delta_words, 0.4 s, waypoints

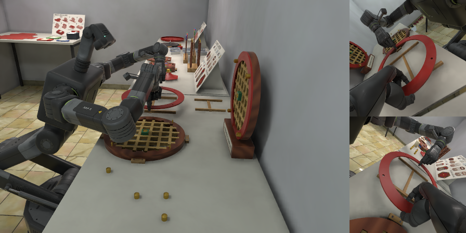R -102 487 1159, 0 100 0, 3 0 100, 17, tips 15 24 124, 15 67 125, 7 44 64, -10 41 57, -22 40 52. L -92 488 1457, 0 100 0, 3 0 100, 15, tips 15 -26 124, 16 -69 125, 6 -43 65, -10 -41 57, -21 -40 52. Base. Camera 547, 1 42 91, 100 -4 0

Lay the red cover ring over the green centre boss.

R right 25 up 9 near 84 cw 1 close 15t501511498i502489497m500501498r500501499l500501500 L right 27 up 9 near 84 tipaway 0 close 15t501488497i501511498m500499498r499499499l500499499 B500500500
